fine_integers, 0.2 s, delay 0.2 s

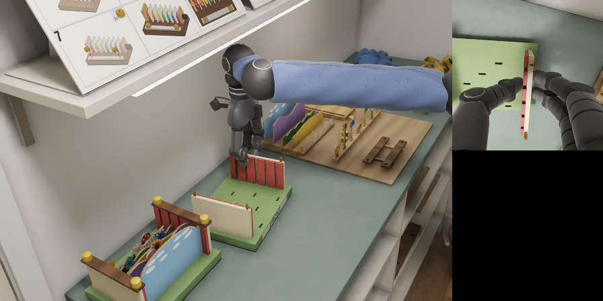R 831 -725 923, -2 0 -100, -61 -79 1, 8, tips 0 -16 176, 15 15 178, -15 15 178. Base. Camera 1037 319 1595, -12 -84 -52, -98 19 -7
83126,-72542,92342,29668,-10119,-213,845,0,-1634,17623,1517,1463,17757,-1517,1458,17795,0,0,0

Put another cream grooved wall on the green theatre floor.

83091,-72552,92339,29667,-10126,-214,1131,0,-1854,17630,1517,1673,17790,-1517,1664,17798,-6,-3,1
